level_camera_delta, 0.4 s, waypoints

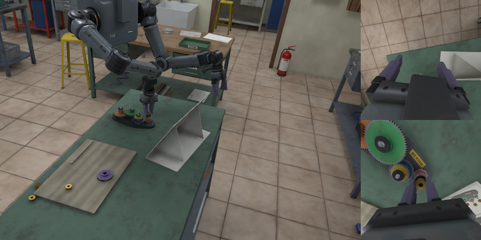R -116 939 1535, 0 100 0, 84 0 54, 27. L 311 805 1622, 27 94 -21, -61 0 -79, 94. Base. Camera 1031, 4 54 84, 100 -8 0

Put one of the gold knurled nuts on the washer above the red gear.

R500500500500608500475 L500500500
